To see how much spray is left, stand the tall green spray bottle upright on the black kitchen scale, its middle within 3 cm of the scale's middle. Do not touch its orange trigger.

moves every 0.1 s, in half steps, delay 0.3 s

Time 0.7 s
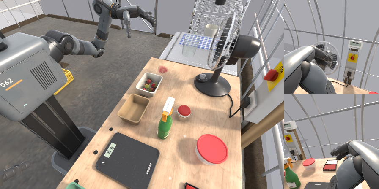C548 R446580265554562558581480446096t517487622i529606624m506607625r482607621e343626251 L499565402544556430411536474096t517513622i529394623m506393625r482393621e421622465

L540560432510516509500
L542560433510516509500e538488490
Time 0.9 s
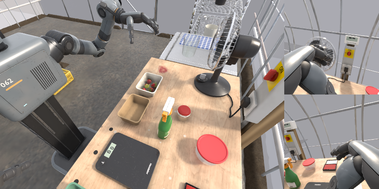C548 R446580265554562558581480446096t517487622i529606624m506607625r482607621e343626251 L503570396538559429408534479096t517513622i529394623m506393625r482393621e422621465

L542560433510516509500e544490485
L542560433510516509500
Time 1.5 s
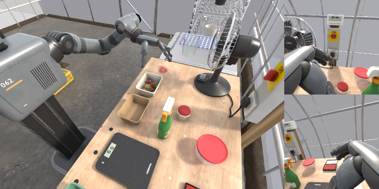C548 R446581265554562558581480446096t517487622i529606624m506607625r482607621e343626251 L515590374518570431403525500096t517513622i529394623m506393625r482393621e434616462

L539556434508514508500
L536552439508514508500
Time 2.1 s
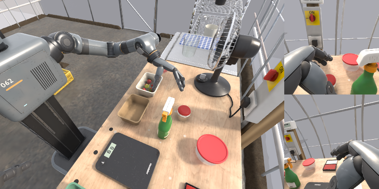C548 R446581264554562558581480446096t517487622i529606624m506607625r482607621e343626251 L527609353499578438403514519096t517513622i529394623m506393625r482393621e450615450

hold
hold
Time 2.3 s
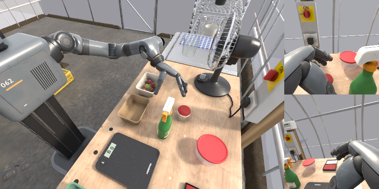C548 R446581264554562558581480446096t517487622i529606624m506607625r482607621e343626251 L529612350496579439403512522096t517513622i529394623m506393625r482393621e453615447

L498502499
L496514484
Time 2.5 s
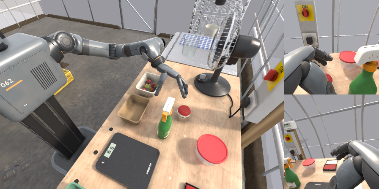C548 R446580265554562558581480446096t517487622i529606624m506607625r482607621e343626251 L529613350496579439403512522096t517513622i529394623m506393625r482393621e454615446

L493528467
L490540454
L488548445e502526469
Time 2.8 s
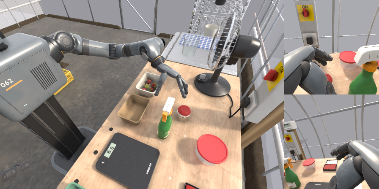C548 R446580265554562558581480446096t517487622i529606624m506607625r482607621e343626251 L529613350496579439403512522096t517513622i529394623m506393625r482393621e454615446

L486552438e502528463
L486552438e501524465
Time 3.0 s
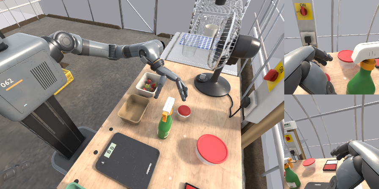C548 R446580265554562558581480446096t517487622i529606624m506607625r482607621e343626251 L528616346496579439403512522096t517513622i529394623m506393625r482393621e454617444

L488546447e502520469
L489538457e501516475
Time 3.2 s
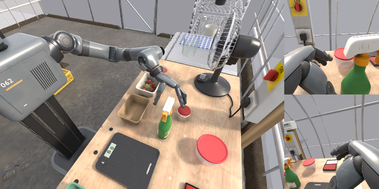C548 R446581265554562558581480446096t517487622i529606624m506607625r482607621e343626251 L527621340496579439403512522096t517513622i529394623m506393625r482393621e454619441

L494526471e501512482
L497514482e499508487
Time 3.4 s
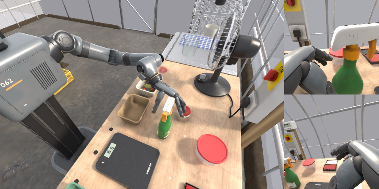C548 R446580264554562558581480446096t517487622i529606624m506607625r482607621e343626251 L525626333496579439403512522096t517513622i529394623m506393625r482393621e455622437

L498508493
L499502498
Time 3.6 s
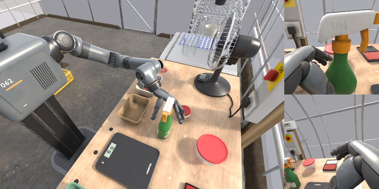C548 R446581264554562558581480446096t517487622i529606624m506607625r482607621e343626251 L524631328496579439403512522096t517513622i529394623m506393625r482393621e455624434

hold
hold
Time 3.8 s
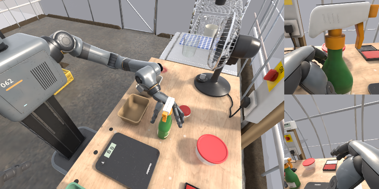C548 R446581264554562558581480446096t517487622i529606624m506607625r482607621e343626251 L524633326496579439403512522096t517513622i529394623m506393625r482393621e455625433

Lt500498501i500502501m500503500r500503500
Lt500492502i499508501m500508500r501508500
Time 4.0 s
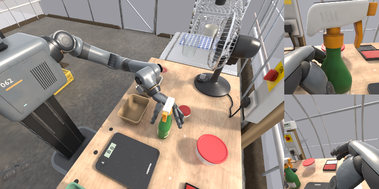C548 R446580265554562558581480446096t517487622i529606624m506607625r482607621e343626251 L524633326496579439403512522096t517513622i529394623m506393625r482393621e455625433

Lt500489501i499511501m500512500r501512500
Lt500489501i499512500m500512500r501512500
Lt500488500i499511500m500512500r501512500
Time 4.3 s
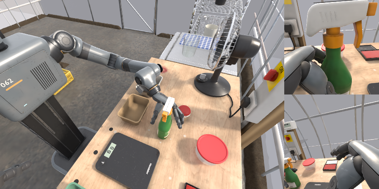C548 R446581265554562558581480446096t517487622i529606624m506607625r482607621e343626251 L524633326496579439403512522096t517511622i529395624m506395625r482395621e455625433

Lt500488500i499512500m500512500r501512500
Lt500488500i499512500m500512500r501512500
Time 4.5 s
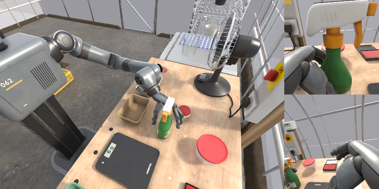C548 R446580265554562558581480446096t517487622i529606624m506607625r482607621e343626251 L524633326496579439403512522084t517503624i528404625m506403625r483403621e455625433

Lt500489500i499512500m500512500r501512500
Lt500490500i499512500m500512500r501512500
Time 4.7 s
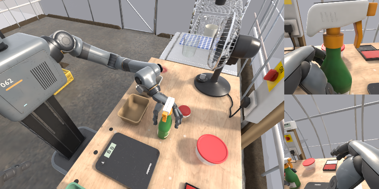C548 R446581265554562558581480446096t517487622i529606624m506607625r482607621e343626251 L524633326496579439403512522070t517497624i527411625m506410625r484410621e455625433

Lt500503500i499512500m500512500r501512500
Lt500496499i500503499m500502499r500505500
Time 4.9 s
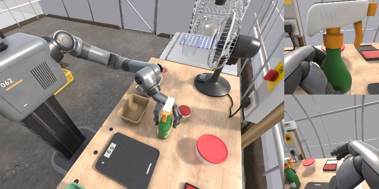C548 R446580265554562558581480446096t517487622i529606624m506607625r482607621e343626251 L524633326496579439403512522055t517490624i527419625m506418625r484418621e455625433

Lt501478497i499508498m500503498
Lt503461491i499513496m500505497r500499500
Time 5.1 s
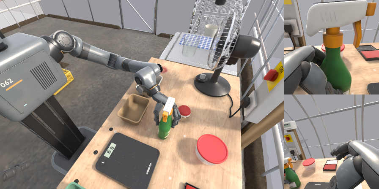C548 R446580265554562558581480446096t517487622i529606624m506607625r482607621e343626251 L524633326496579439403512522048t517488624i526424625m506423625r485425621e455625433

Lt503459489i499518495m500508497r500503499
Lt503459488i498522494m500513497r500506499
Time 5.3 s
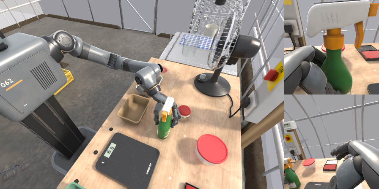C548 R446581265554562558581480446096t517487622i529606624m506607625r482607621e343626251 L524633326496579439403512522048t517491624i526427625m506425625r485429621e455625433

Li498523494m500514497
hold
